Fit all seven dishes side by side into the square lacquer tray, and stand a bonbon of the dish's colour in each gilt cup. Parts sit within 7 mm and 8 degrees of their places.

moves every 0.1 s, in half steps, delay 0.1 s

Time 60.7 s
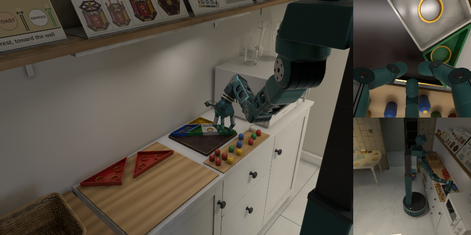C528 R544682547499600504590499543018t500483653i515509653m485509652e568631485

R392494430499514502500
R392494433499514502500
R392494433499512502500
R392494433497512503500
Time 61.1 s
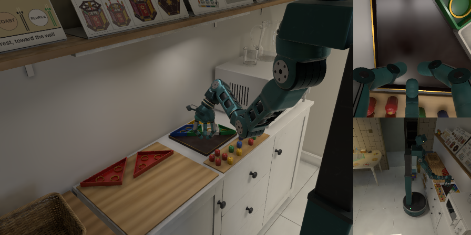C528 R520680532500600504594499534018t500483653i515509653m485509652e559637474

R392496433497512503500
R392498433499512502500
R392498433499512502500
R394498434497512503500
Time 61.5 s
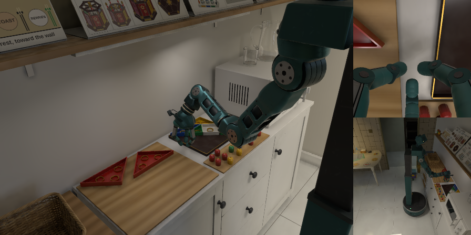C528 R497680517499600502597500526018t500483653i515509653m485509652e550638467

R394500434497512503500
R392502433499514502500
R392500433499514502500
R393502431500512503500
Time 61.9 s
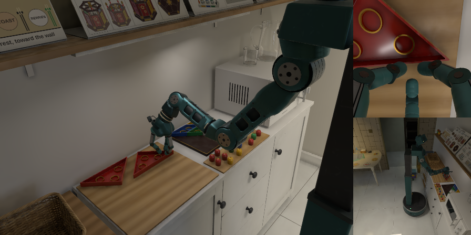C528 R473680502499600501599501516018t500483653i515509653m485509652e538635462

R392502433500512503500
R395504435499512504500
R399504436499512504500
R416502448499510502500
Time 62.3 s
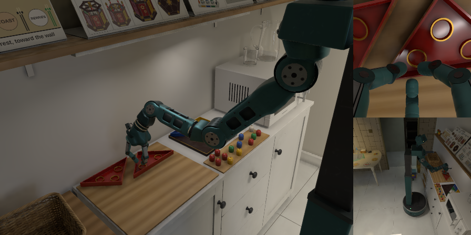C528 R450681488498600500600502507018t500483653i515509653m485509652e525628457

R442500464499506502500
R469500481500504503500
R488500493
hold
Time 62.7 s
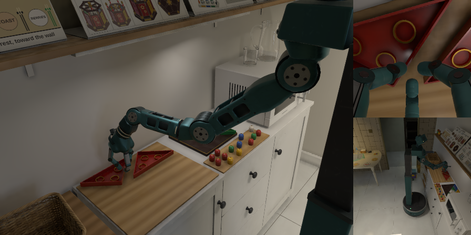C528 R439681481497600500600503502018t500483653i515509653m485509652e519623455

hold
hold
hold
R502520501
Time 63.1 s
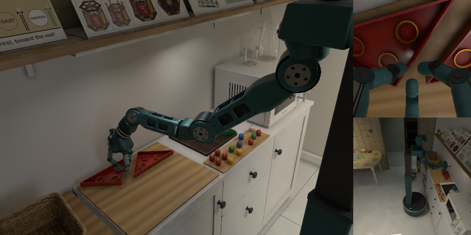C528 R439681481497600500600503502018t500483653i515509653m485509652e519623455

R502538501500502500500
R502540501
R500528500
R500516500
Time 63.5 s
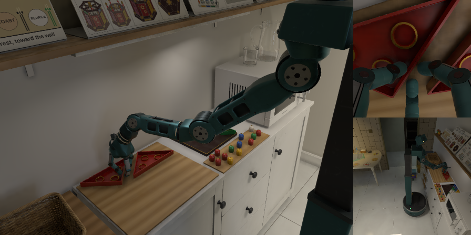C528 R439688481497600500600503501018t500483653i515509653m485509652e519623455

hold
hold
Rt500503500i497498500m502499500
Rt500505500i495497500m504498500
Rt500505500m504498500
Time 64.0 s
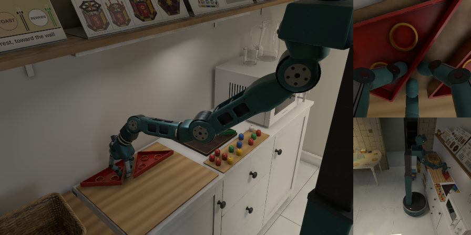C528 R439689481497600500600503501015t500485653i514508653m486508653e519623455

Rt500505500i495497500m505497500
Rt500499500i495497500m505497500
Ri495497500m505497500
Rt500499499i499500499m505497499
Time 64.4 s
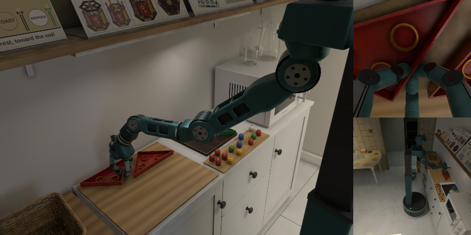C528 R439689481496600500600504501006t500487653i508505653m491505653e519623455

Rt500506498i494497497m505497497
Rt500515493i483490489m515491489
Rt500522488i474485480m524486480
R500498500t500523486i473484477m526485478
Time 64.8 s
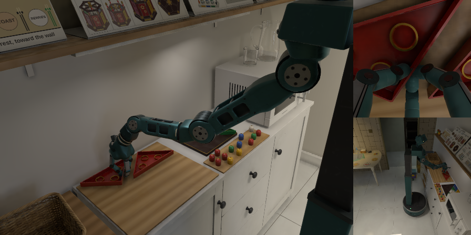C528 R439689481497600500600503501000t500488652i506503652m494503652e519623455

R500484500t500523486m526485478
R503466503500494500500
R518450513500466497500
R536444522501434493500
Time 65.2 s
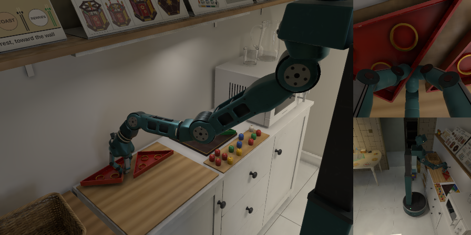C528 R440684481497600500600503506000t500489652i505503652m495503651e519623455

R548448536502418488500
R558458549502416486500
R564466564506416484500
R567472575511418481500
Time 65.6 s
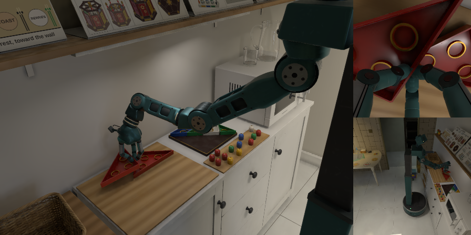C528 R453674492507600505574492566000t500489652i505503652m494503651e518616466

R570476588514418480500
R572480597515418482500
R570484603516420484500
R566486605516422484500
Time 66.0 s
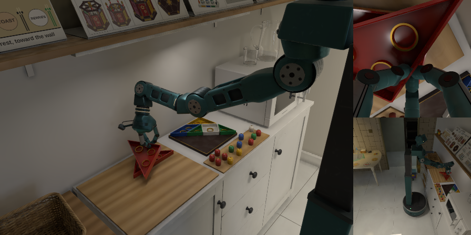C528 R468670513511597523522475594000t500489652i505503652m495503651e518606476

R560490600514422486500
R555492593512422489500
R554496585509424489500
R555500578505424488500
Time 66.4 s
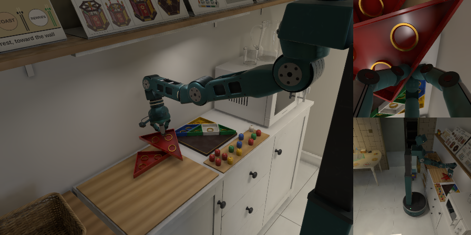C528 R480669533501594535466467588000t500489652i505503652m495503651e521601484

R557504566500424487500
R560508556498426487500
R569514542492428485500
R576518530489430483500
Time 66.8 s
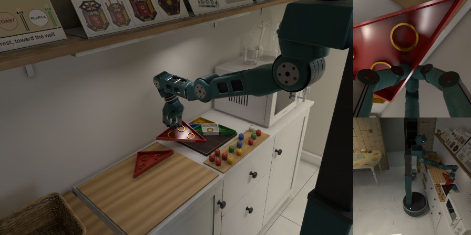C528 R493671546491595530422474557000t500489652i505503652m495503651e527602489

R586522515484432479500
R597528500478434473500
R602530484474442472500
R601530473474452472500
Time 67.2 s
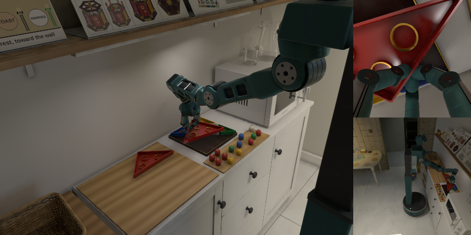C528 R513677546497599511401495515000t500489652i505503652m495503651e536612489

R579524472480468478500
R549514479487482484500
R522506490494492492500
hold
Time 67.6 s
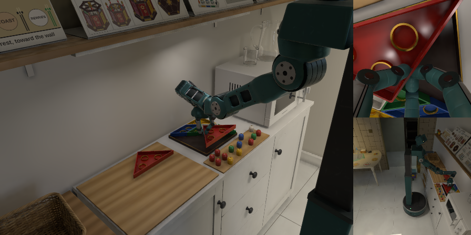C528 R526680541507600500400507499000t500489652i505503652m495503651e540619486

R498500499500500497500
hold
hold
R500506500497502503500
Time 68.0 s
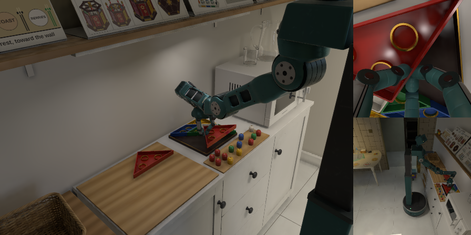C528 R526680541508600500400508498000t500489652i505503652m495503651e540618486

R500514500498502506500
R501522498
R501526498499500502500
R499520504
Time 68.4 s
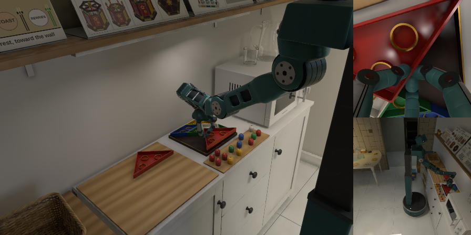C528 R526685541505600498400505499000t500489652i505503652m495503651e541618487

R496508507
R498502506
R499504502
R499508502
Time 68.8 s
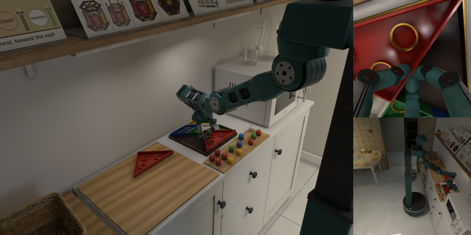C528 R525687542505600498400505499000t500489652i505503652m495503651e540615489

R500512500
R501512498
R503510497
hold
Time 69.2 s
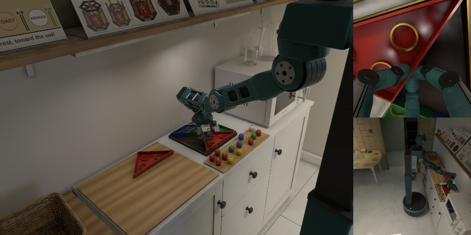C528 R525689542505600498400505499000t500489652i505503652m495503651e539614490

hold
R500500500
hold
hold
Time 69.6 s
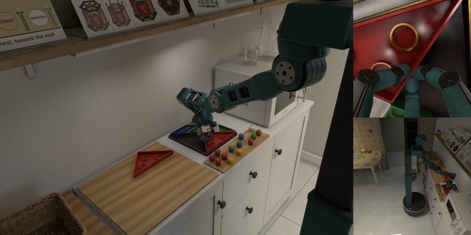C528 R526690542505600498400505499000t500489652i505503652m495503651e539614490

Rt500517490i479488484m520488485
Rt500506497i492496495m507496495
Rt500499500i501500500m499500500
Rt500499500
Rt500499500i501501500m499501500
Rt500499499i501501499m499501499
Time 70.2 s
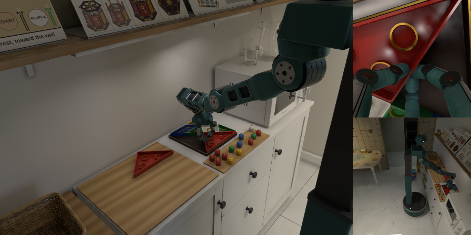C528 R525690542505600498400505499005t500486653i507504652m492504652e539613490

Rt500495499i506503499m494503499
Rt500494500i508505500m493504501
Rt500497500
Rt500501500i503502501
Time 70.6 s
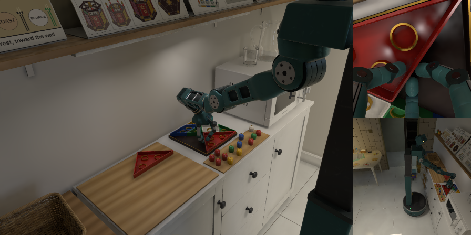C528 R526690542505600498400505499018t500481652i514508652m486508652e539613490

Rt500502500
R500492500
R500482500
R500472500
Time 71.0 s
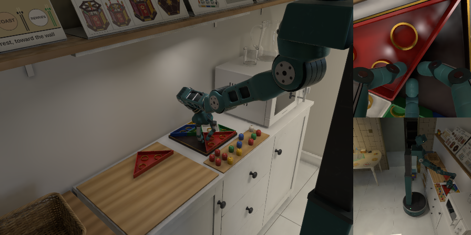C528 R526688542505600498400505499018t500483652i515509652m485508653e540615489

R497466497500494500500
R477474481500470500500
R453484460500444500500
R442488448500430500500
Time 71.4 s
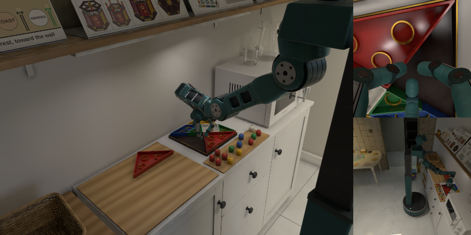C528 R521682538505600500403505478018t500483652i515509652m485508653e539623481

R437490447500424500500
R437492447500422500500
R437492447502424501500
R439494448500424503500
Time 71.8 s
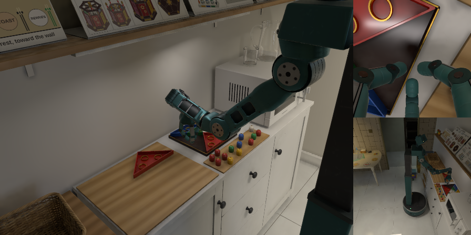C528 R507680527504600503430505429018t500483652i515509652m485508653e539633467

R437494447499424502500
R437496447500424500500
R437498447500424500500
R439500448499424502500
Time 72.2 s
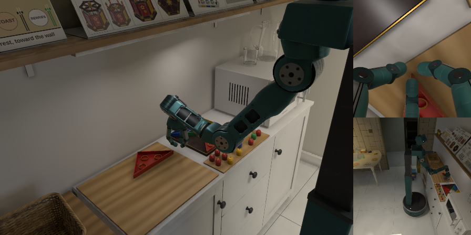C528 R493679515502600504481505402018t500483652i515509652m485508653e540638458

R439500448499424502500
R439502448499424502500
R438502450499424502500
R440504450499426502500
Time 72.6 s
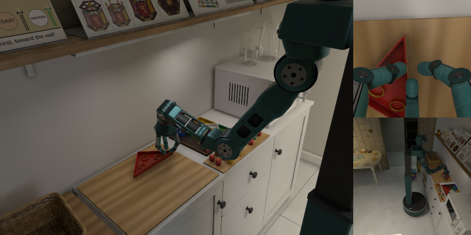C528 R479679504500600504537504407018t500483652i515509652m485508653e540640452

R445504454497432503500
R460504466499450502500
R473502480499468502500
R488502490499484502500
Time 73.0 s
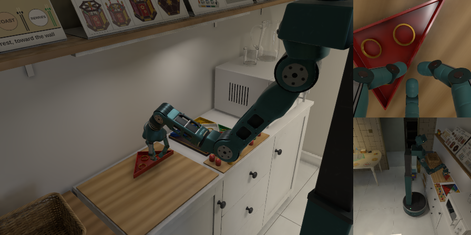C528 R470680497498600503570504429018t500483652i515509652m485508653e539640451

R497500497
hold
hold
R502520501
R503540500
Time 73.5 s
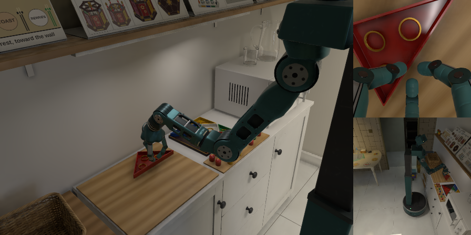C528 R469680496497600503571504430018t500483652i515509652m485508653e540640451

R503542500
R500530500
R500516500
hold
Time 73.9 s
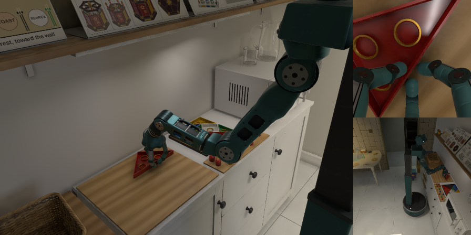C528 R470688496498600503571504430018t500483652i515509652m485508653e541641450

hold
hold
Rt500504500i496498500m505497500
hold
Rt500504500i496497500m505497500
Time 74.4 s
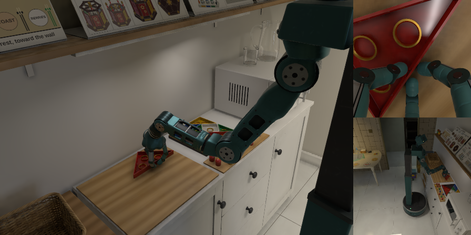C528 R470688496497600503571504430012t500485652i513507653m488507653e541641450

Rt500500501i495497500m505497500
Rt500499500m505497500
Ri495497500m505497500
Ri495497499
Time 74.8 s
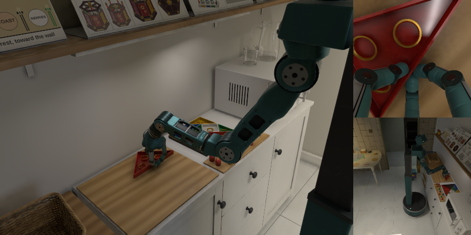C528 R470688496497600503571504430006t500485653i508505653m493504654e541641450

Rt500507497i493496496m508496495
Rt500516493i483490488m518489487
Rt500523488i474485479m527484477
R500492500t500523487i473484477m529483475
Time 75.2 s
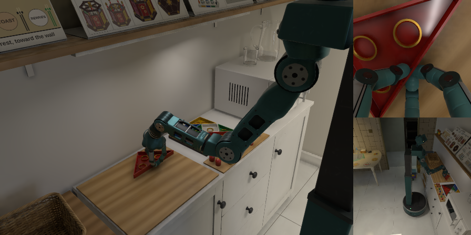C528 R470689496497600503571504430000t500488652i506503652m495503653e541641450

R500478500
R513468516500518500500
R536468541500550500500
R553474561498572499500
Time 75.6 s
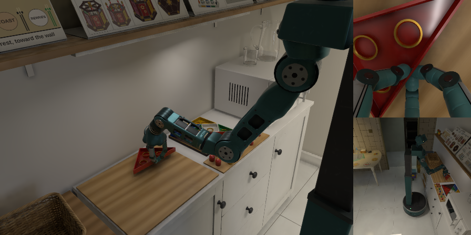C528 R473683500498600503558503419000t500488652i506503652m495503652e540640452

R560480566500578500500
R561486567500580500500
R561490567500580500500
R560490569501580498500
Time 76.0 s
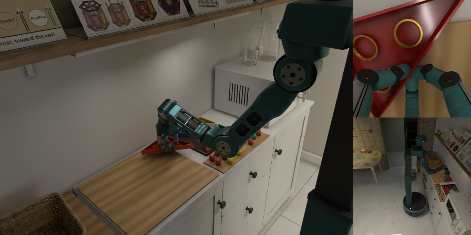C528 R486680515499600503503503400000t500488652i506503652m495503652e540638457

R561494567500580497500
R558496565500578497500
R558498562501574498500
R548500551501562498500
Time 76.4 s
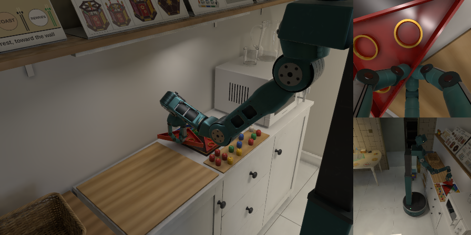C528 R499679529501600502447502415000t500488652i506503652m495503652e537631468

R533504536501544498500
R517504520501524498500
hold
R500500500501502498500
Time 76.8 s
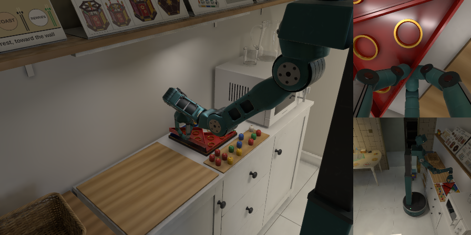C528 R504680534502600502430503428000t500488652i506503652m495503652e536628473

hold
hold
R500504500501498498500
R500512500501496498500
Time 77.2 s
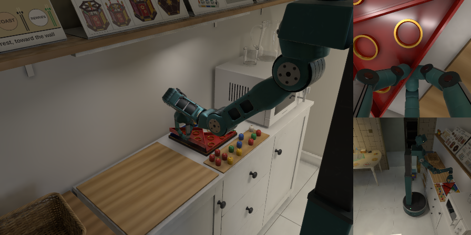C528 R504681534503600503430504429000t500488652i506503652m495503652e536628472

R500522497501498498500
R501526498
R505520504
R506510508
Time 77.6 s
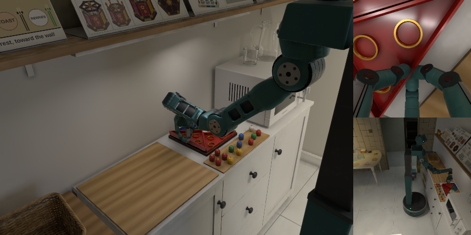C528 R504685534503600503431505428000t500488652i506503652m495503652e536628472

R505504507
R502504501
R501506498
R501508498
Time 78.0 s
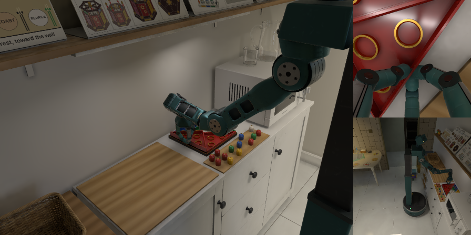C528 R505687535503600503431505428000t500488652i506503652m495503652e537628472

R498506499
R497504497
R497502497
hold
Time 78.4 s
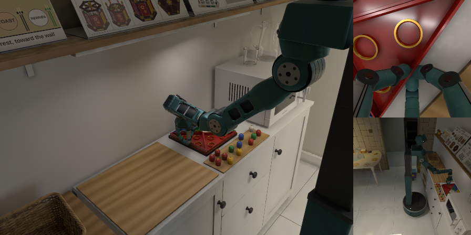C528 R505688534503600503431505428000t500488652i506503652m495503652e536628472

Rm528484476
hold
Rt500517490i479488484m522487483
Rt500506497i492496495m508495495
Rt500499500i501500500m499500500
Rt500499500
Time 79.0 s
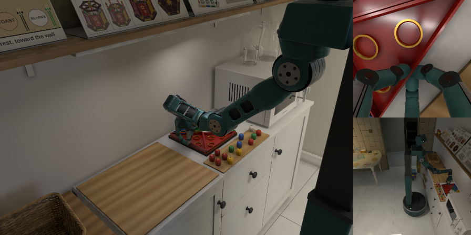C528 R505688534503600503431505428001t500487652i506504652m494503653e536628472

Rt500499500i501501500m498501500
Rt500499499i501501499m498501500
Rt500495499i506503500m494504500
Rt500494499i506504500m492505500
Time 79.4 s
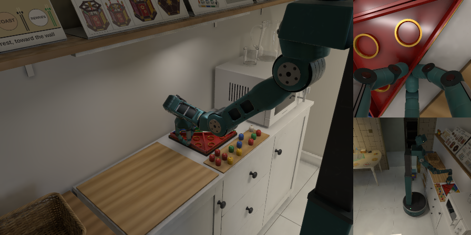C528 R505688534503600503431505428006t500484652i508505652m493504652e536628472

Rt500496500m491505500
Rt500500501i504502501m492504501
R500498500t500503501i504502501
R500488500m500500501
